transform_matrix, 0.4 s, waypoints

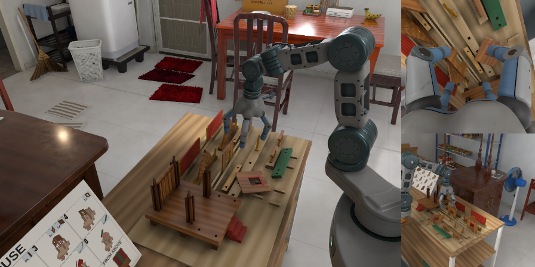R 510 -215 196, 8 -3 -100, -12 99 -4, 108, tips 0 -61 157, 65 0 158, 0 66 158, -66 0 158. Base. Camera 290 747 870, 31 -76 -57, -93 -37 -2
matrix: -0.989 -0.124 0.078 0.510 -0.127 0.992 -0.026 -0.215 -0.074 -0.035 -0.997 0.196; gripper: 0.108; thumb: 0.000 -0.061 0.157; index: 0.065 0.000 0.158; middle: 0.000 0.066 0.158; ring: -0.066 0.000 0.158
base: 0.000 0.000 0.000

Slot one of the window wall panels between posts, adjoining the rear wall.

matrix: -0.989 0.136 0.049 0.526 0.135 0.990 -0.029 -0.283 -0.053 -0.022 -0.998 0.196; gripper: 0.073; thumb: 0.000 -0.042 0.157; index: 0.047 0.000 0.158; middle: 0.000 0.047 0.158; ring: -0.047 0.000 0.158
base: 0.000 0.000 0.001
